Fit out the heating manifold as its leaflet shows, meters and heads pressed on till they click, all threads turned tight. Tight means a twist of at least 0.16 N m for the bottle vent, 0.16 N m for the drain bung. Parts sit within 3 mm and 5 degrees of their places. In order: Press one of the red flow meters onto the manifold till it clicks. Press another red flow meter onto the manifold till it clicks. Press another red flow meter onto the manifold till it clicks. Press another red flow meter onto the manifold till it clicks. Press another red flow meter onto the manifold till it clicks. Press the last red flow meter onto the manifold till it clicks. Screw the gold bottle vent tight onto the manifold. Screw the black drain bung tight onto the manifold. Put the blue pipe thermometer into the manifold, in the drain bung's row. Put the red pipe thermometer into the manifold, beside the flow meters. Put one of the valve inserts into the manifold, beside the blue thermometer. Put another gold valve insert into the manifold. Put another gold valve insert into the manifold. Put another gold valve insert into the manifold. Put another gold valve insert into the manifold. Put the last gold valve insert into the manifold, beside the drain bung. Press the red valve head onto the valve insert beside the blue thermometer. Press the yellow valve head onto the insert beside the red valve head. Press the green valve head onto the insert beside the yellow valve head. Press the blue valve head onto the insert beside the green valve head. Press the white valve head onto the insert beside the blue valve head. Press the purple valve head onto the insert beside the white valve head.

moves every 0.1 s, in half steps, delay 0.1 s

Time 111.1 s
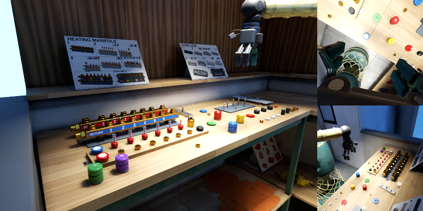C514 R597506461500600500564500577112e716447477

hold
B500500502
B500500507
B500500514
B500500521
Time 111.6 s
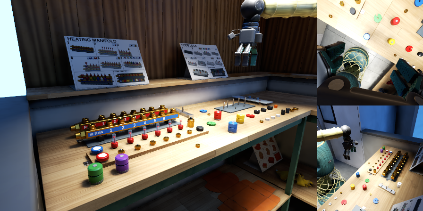C514 R595505460500600500563500577112e715447477

R496500498 B500500528
B500500534
B500500541
B500500547
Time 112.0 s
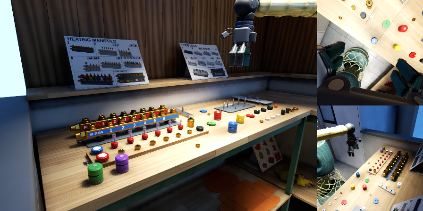C514 R584506450500600500556500583112e703447478

B500500553
B500500558
R498500497 B500500563
B500500568
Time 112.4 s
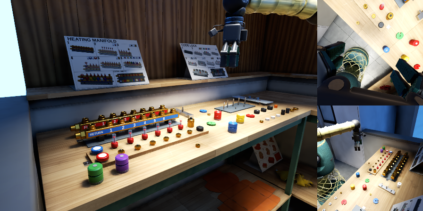C514 R567506431500600500542500591112e681447478

B500500572
B500500575
B500500578
B500500581
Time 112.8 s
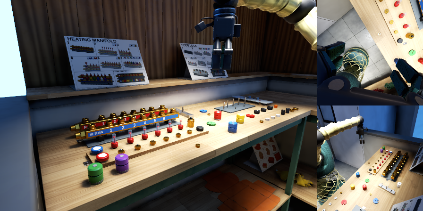C514 R549506400500600500521500598112e650447472

B500500583
B500500584
B500500584
B500500585
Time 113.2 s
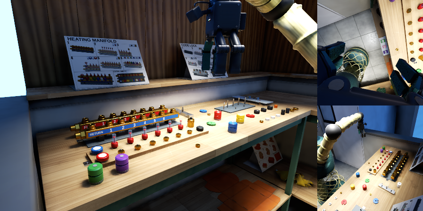C514 R537506362500600500496500600112e618447457

B500500585
B500500583
B500500581
R502498499 B500500579
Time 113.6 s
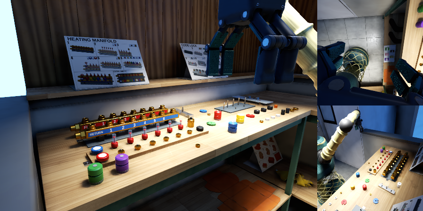C514 R536506321500600500471500596112e590447434

B500500577
B500500574
B500500570
B500500565
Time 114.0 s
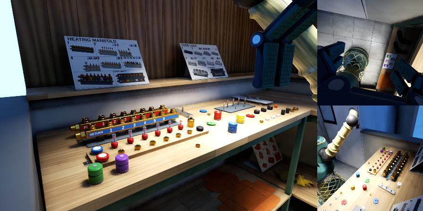C514 R543506286500600500450500586112e570446407

R501500502 B500500560
B500500555
B500500549
B500500543
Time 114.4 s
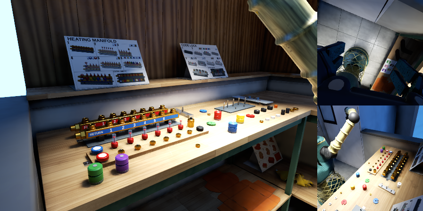C514 R554506260500600500435500576112e559446383

B500500538
B500500531
R499500503 B500500524
R499498503 B500500517
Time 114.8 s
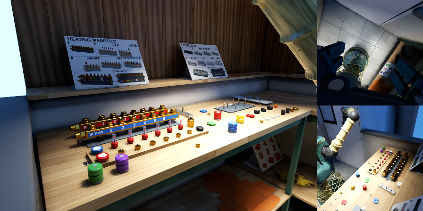C514 R563506245500600500427500569112e554446367

R499498503 B500500510
B501500502
B503500493
B507500483
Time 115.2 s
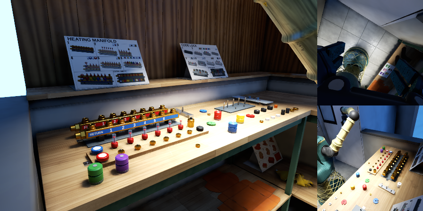C514 R565505243500600500426500567112e553447362

B512500472
R498502501 B516500462
B520499452
R499500503 B524499443
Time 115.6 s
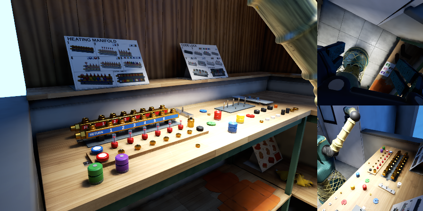C514 R553506251500600500432500574112e552447370

B527498437
B529498431
R500498500 B532498427
B534498423
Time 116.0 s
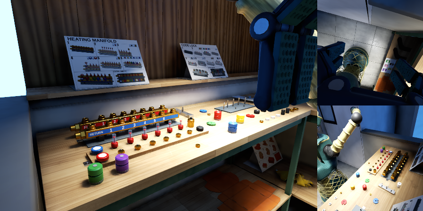C514 R530506273500600500448500586112e553447388

R498500501 B534497420
B534497419
B534497423
B533498425
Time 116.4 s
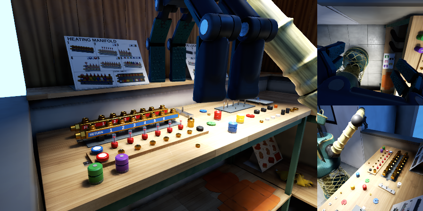C514 R508505305500600500470500595112e559447411

B531498429
B529498433
B526498439
R501500497 B523499448
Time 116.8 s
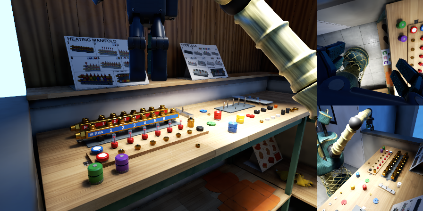C514 R496506336500600500491500600112e568447429

B519499457
B515499465
R502498496 B510499475
B506499486
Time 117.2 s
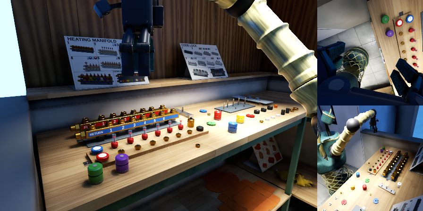C514 R492506354500600500503500600112e576447440

hold
R500498496
hold
hold
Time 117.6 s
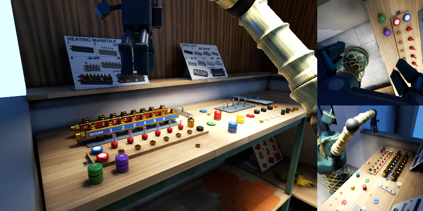C514 R492505356500600500505500600112e577447441

hold
B500500500
hold
R499506498499498498500
R496512498500494496500e495496491
R493518500498492492500e495490484
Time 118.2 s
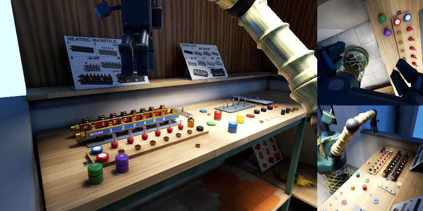C514 R491507356501600500503500600112e576446440

R492522498497490490500e493490481
R490528499496488489500e490492478
R487536501495488487500e488490472
R483540503495486487500e486486469
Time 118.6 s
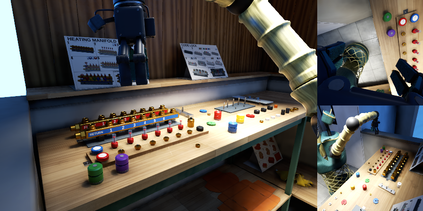C514 R489512356509600498495503600112e575445437

R482540506493484488500e485486467
R481542507490484487500e485484462
R478544510488484488500e485484458
R475544512487482489500e484484453
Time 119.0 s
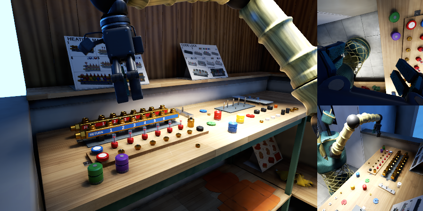C514 R485521357519598493484510598112e572442429

R471544517486482492500e484484449
R469542523485484495500e483484447
R466540529485486497500e485484446
R467542535487486501500e484482437
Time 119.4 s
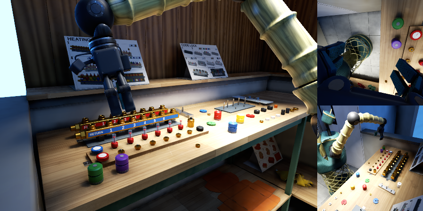C514 R479531362527595485473522594112e568439419

R470544543492488502500e485482426
R471540549495490503500e484482421
R470534557497490506500e485484419
R469524562497490511500e488486419
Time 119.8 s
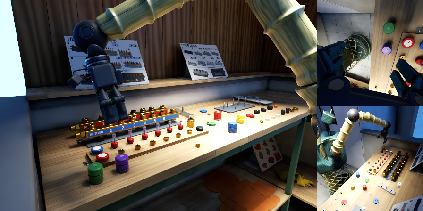C514 R472540371527594481464529589112e564436404

R471514565501490513500e489488418
R472504567503490517500e492490419
R475498565507490517500e494492422
R483492563509492516500e495496424
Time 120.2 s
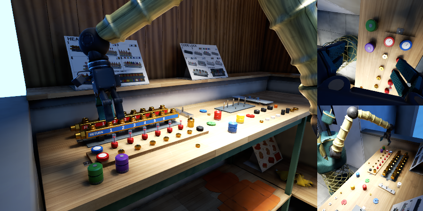C514 R465542386519596482455525586112e561433388

R489486560510492513500e496496426
R490482554512494512500e496498430
R491478549513494511500e498500437
R494476545512494512500e499502443
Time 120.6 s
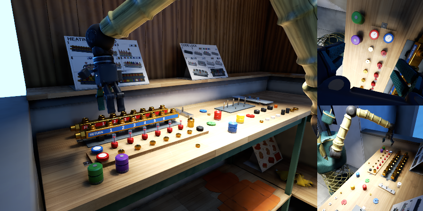C514 R462539399510599489448515584112e560433373

R494474541511494510500e500502449
R494474534509494508500e500502456
R495478526509496508500e499502463
R499480522508496507500e501502469
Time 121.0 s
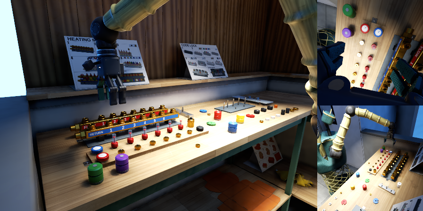C514 R460533407503600496444505582112e560433363

R500484516e500502477
R498490508504498502500e499502487
R498496504e500502493
Re500502496
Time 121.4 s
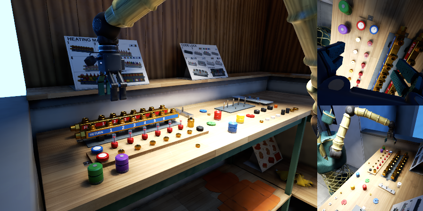C514 R460531410500600500442500581112e560433358

hold
hold
R500506500
R502528499
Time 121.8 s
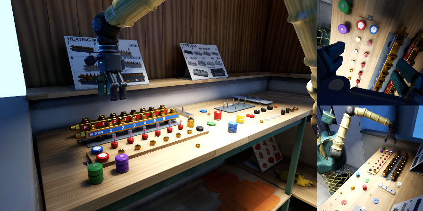C514 R460531410500600500442500581112e561434357

R502556496500500500460
R502586496500500500460e473518502
R501602497500500500460e465524504
R501606497500500500460e461526509
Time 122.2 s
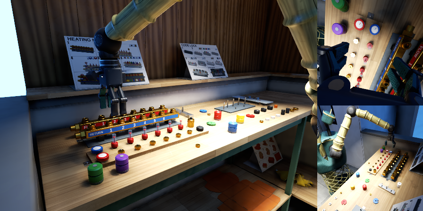C514 R460545410500600500442500581089e557436358

R501600497501500502469e462526510
R502582499e468524509
R502558499e477518509
R502530499e487510505
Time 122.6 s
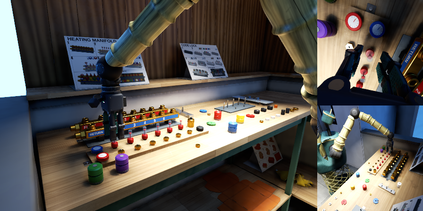C514 R460565409500600500442500581045e549442360

Re497504502
hold
hold
R499508498
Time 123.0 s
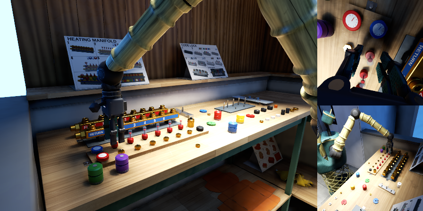C514 R460567409500600500442500581045e548443360

R501516497
R502520499
R500516500497500499492
R500512500
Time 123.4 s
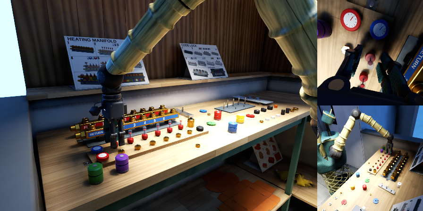C514 R460571409500600500442500581045e547444361

R500508500500500500500
hold
hold
R500498500500500500463
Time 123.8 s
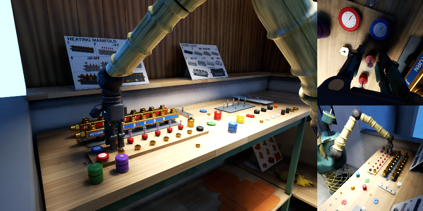C514 R460572409500600500442500581037e545444362

hold
hold
hold
R502496499
R502480499
